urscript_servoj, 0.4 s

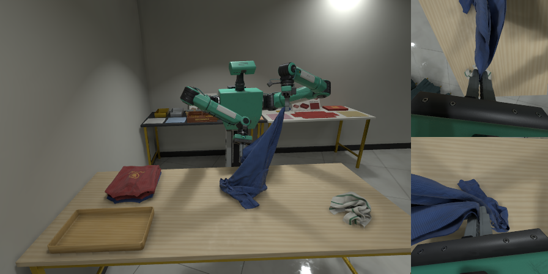R joints 112 19 -121 118 -122 75 99, 583 -67 234, 64 -12 -76, 6 -98 20, 3. L joints 114 35 -82 92 99 -104 -58, 609 169 510, 23 1 -97, -87 44 -20, 4. Torso joints 679. Base. Camera 1772 -289 797, -94 1 -35, 2 100 -3
servoj([1.9562, 0.3383, -2.1086, 2.0593, -2.1336, 1.3003, 1.7311]) # right
rq_move(249) # right
servoj([1.9868, 0.6103, -1.4254, 1.6075, 1.7215, -1.8195, -1.0059]) # left
rq_move(245) # left
set_torso([0.679])
set_base([0.000, 0.000, 0.0000])

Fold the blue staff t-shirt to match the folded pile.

servoj([2.1289, 0.4959, -2.0571, 2.0661, -1.8497, 1.2151, 1.3027]) # right
rq_move(255) # right
servoj([1.9966, 0.6745, -1.4102, 1.6574, 1.6994, -1.8253, -1.1990]) # left
rq_move(243) # left
